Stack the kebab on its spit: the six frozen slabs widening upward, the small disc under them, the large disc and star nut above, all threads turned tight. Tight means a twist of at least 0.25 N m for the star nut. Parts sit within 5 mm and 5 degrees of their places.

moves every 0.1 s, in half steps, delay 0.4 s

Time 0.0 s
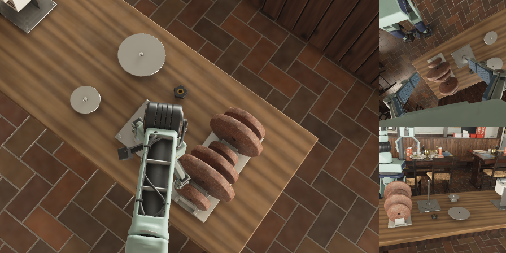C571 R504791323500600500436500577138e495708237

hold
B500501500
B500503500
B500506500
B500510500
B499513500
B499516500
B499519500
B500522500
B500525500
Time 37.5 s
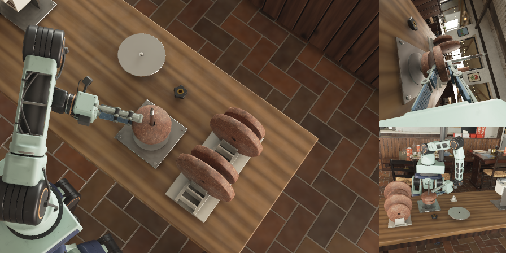C571 R485866375598511482511401498030e433773386

R472492508506506502500
R480478512512512504500
R494466518520516506500
R506456522526522508500
R520454524526524508500
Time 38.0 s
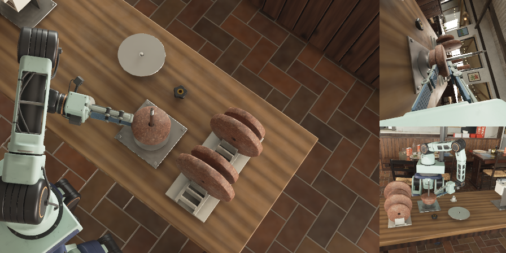C571 R477870377598511481510401497030e429775387

R530458522526524508500
R540466520526524508500
R546470516526524508500
R554476513526524508500
R558478511526524506500
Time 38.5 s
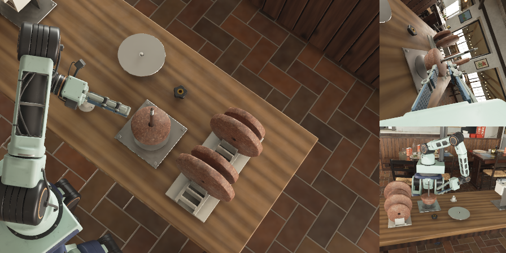C571 R478859382592522467514404475030e436760381

R562482511526524506500e550470467
R560484509526524508500
R564484507528524508500
R566484507528524506503
R566486505526524508500
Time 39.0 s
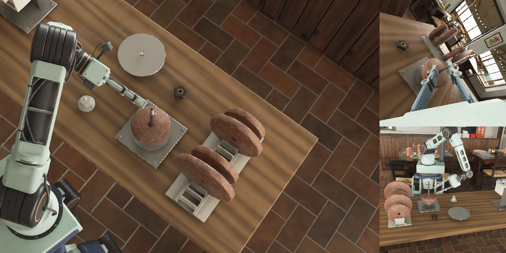C571 R492852386580539455512415449030e449749372

R566488507526522508500
R566488505526522506500
R566488505528524506500
R566488505528524508500
R568488503528524508500
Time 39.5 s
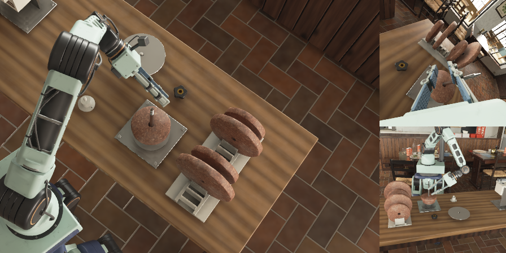C571 R510848388565556449503431428033e460743363

R568488503526524508500
R566490503526524506500
R566490501528524506500
R566490501528524508500
R566490497526524508500
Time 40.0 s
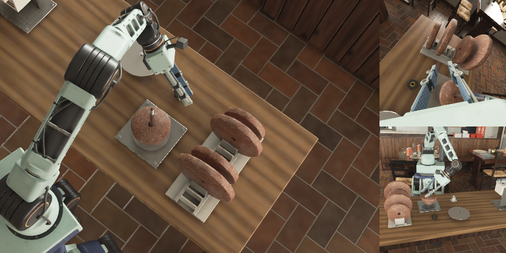C571 R528845389549573452489451414033e470742354

R562494497526522506500
R562494493528522506500
R560494487528524508500
R560496481526524508500
R554498477526524506500
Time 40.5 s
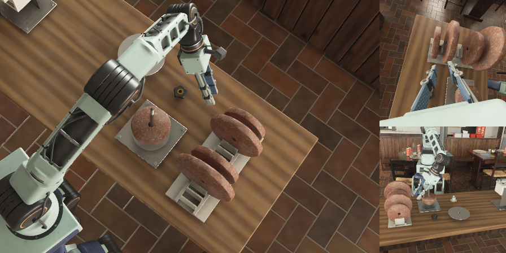C571 R546842388533586462471471409033e481744347

R548498471526524506500
R542500464524522506500
R534500468520518506500
R524502476514512504500
R512500488506506502500
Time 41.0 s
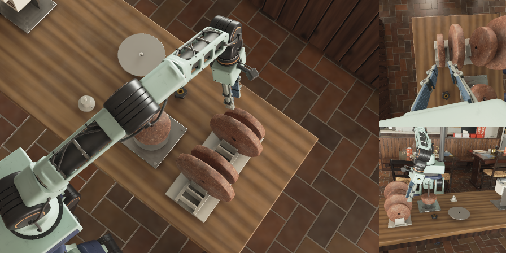C571 R561841384520596479451491413033e491747336

hold
R500500500500500500500
hold
R502502500
R504516498
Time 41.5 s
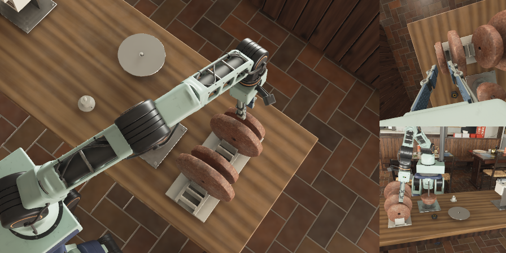C571 R568841377514598490441500419033e494748329

R508532496
R510546494
R510550494
R508546496
R504536496
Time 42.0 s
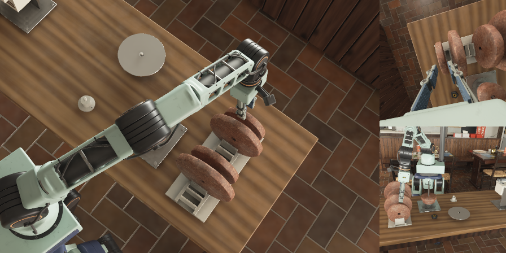C571 R569844377514598490441500419033e495750330

R502518498
R500506498
hold
R500500500500500500487
hold
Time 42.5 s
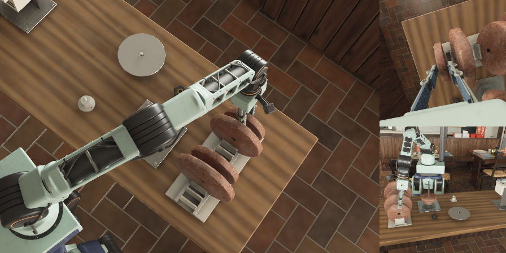C571 R570855376514598490441500419033e498754330

hold
hold
hold
hold
R500486502500500500496
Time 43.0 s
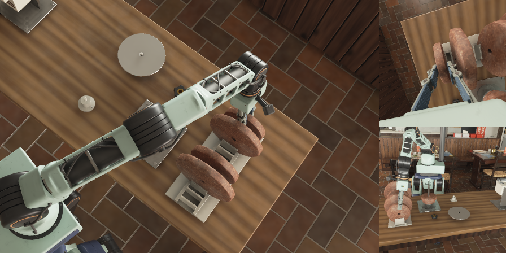C571 R571855376514598490441500419023e498754330

R498470502e498488490
R498448502
R496434502500498500500
R488430514496490504500
R480438524490480506500
R470450538484474508500
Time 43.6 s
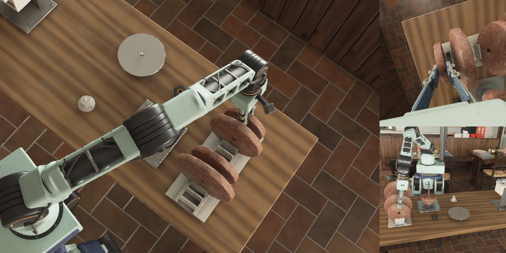C571 R570852376514598489441499419022e497752329

R459458548482470510500
R453466554482468510500
R451468549480468508500
R450470543480468508500
R450474537478470506500
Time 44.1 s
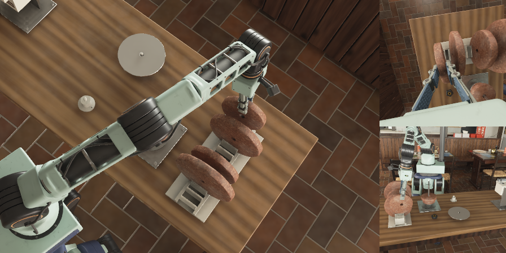C571 R565836382510598483455489411023e494752336

R450478531478470504500
R448478527476470504500
R448478517476470502500
R448484507476472502500
R450486499476472500500
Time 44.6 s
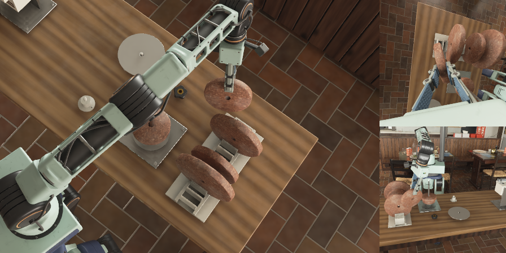C571 R552828394511594467484469406023e488757351

R450486495474472498500
R452488491474472498500
R450490487474472496500
R452492483474474494500
R452492481474474492500
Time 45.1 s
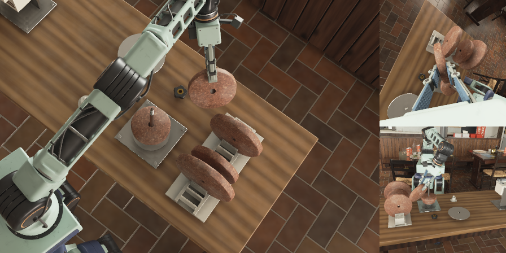C571 R538824398521585451509449415023e478752356

R454494482474474492500
R454494482476474490500
R454494480476474488500
R452494477476474488500
R452496477478474486500e470482500
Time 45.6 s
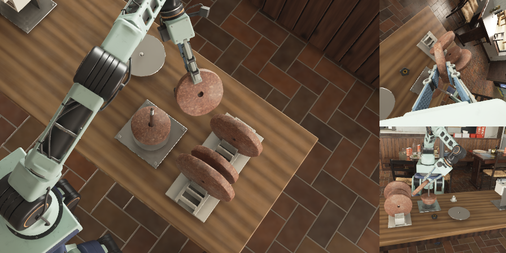C571 R526822394541569441526429435023e468743357

R454496478478474484500e470484502
R454498478478474484500
R452498479480474484500
R452502479482474482500
R454502480482474480500
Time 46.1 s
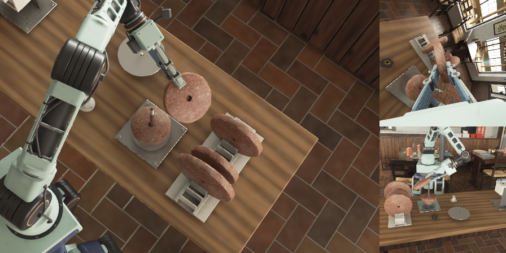C571 R513822388564550442530414459023e459736357

R454504478482474478500
R454506478484474478500
R454510478486476478500
R456512480486476480500e458522534
R462512482488478482500e446522533
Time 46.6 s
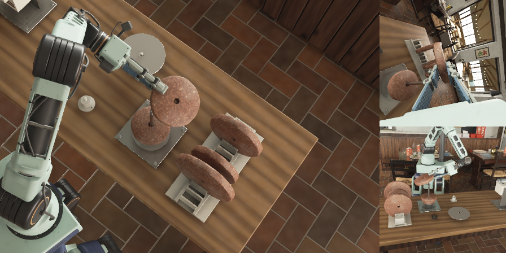C571 R501822382585528455522404482023e449734360

R464510484490480484500e442522529
R472508488494486486500e450522525
R480506490496490490500e462520520
R490504494496494494500
hold
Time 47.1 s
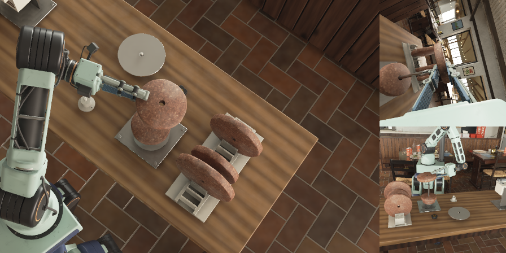C571 R489825377597507475506400496023e436739368

hold
hold
R494504502
R490510504500500500500
R494520504502500506500
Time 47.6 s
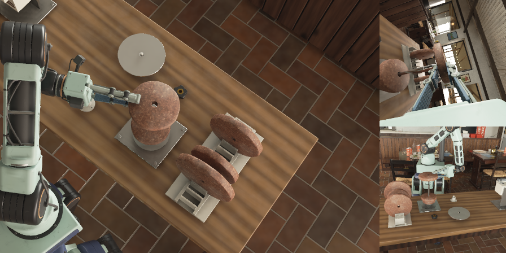C571 R486827375598501482501400500023e431741370

R504528500502500512500
R508538498502500512500
R506548498502500508500
R500556500
R500564500
